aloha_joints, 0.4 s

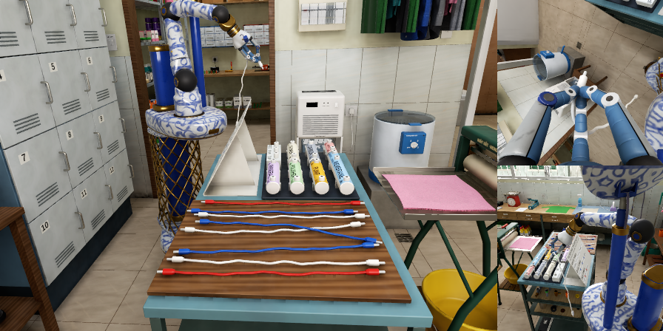R joints 3 -26 20 125 44 58 141, 328 242 1219, 27 57 -78, -70 -44 -56, 0, tips 0 -8 148, 5 3 147, -8 7 148. Torso joints 563. Base. Camera 1611 -823 1345, -73 57 -37, 62 78 -4
[0.056, -0.448, 0.346, 2.189, 0.774, 1.013, 2.465, 0.00, 0.000, -0.008, 0.148, 0.005, 0.003, 0.147, -0.008, 0.007, 0.148, 0.563, 0.000, 0.000, 0.000]

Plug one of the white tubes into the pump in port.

[0.056, -0.450, 0.345, 2.190, 0.774, 1.015, 2.466, 0.00, 0.000, 0.000, 0.144, -0.003, -0.002, 0.142, 0.003, -0.002, 0.142, 0.563, 0.001, 0.016, -0.054]
